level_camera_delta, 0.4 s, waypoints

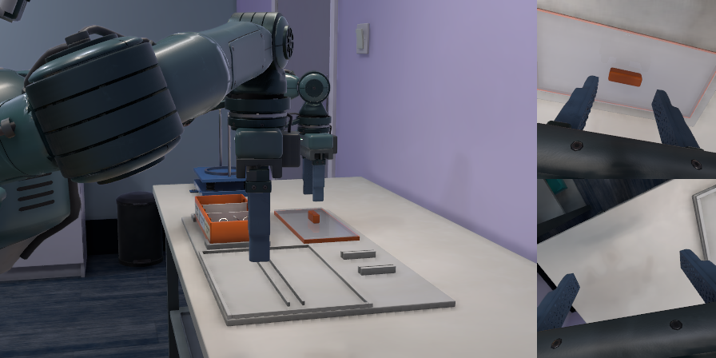R -12 199 751, 0 100 0, -4 0 100, 110. L 89 276 1375, 0 100 1, -22 -1 98, 60. Base. Camera 1157, 0 18 98, 100 0 0

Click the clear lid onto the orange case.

L501548499 B500500500
